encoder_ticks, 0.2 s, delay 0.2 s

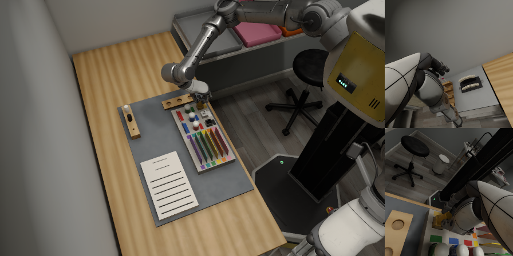R joints 12 70 -31 100 98 -99 -125, 365 -495 93, -3 2 -100, -85 53 4, 11, tips 16 36 134, 27 63 136, 7 64 135, -11 44 69. L joints 72 59 -36 117 66 -103 62, 648 223 557, 0 0 -100, -100 0 0, 104, tips 9 10 133, 25 -112 135, 7 -113 135, -11 -113 131. Torso joints 868. Base. Camera 920 199 1156, -34 -46 -82, -81 59 0
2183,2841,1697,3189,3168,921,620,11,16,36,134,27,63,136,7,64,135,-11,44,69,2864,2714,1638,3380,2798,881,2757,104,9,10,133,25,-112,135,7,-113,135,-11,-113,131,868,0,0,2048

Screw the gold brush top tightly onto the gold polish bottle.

2024,2891,1833,3190,3302,1187,918,0,19,60,126,23,49,131,6,55,131,-11,44,64,2863,2714,1638,3381,2798,881,2757,104,9,10,133,25,-112,135,7,-113,135,-11,-113,131,869,0,0,2048
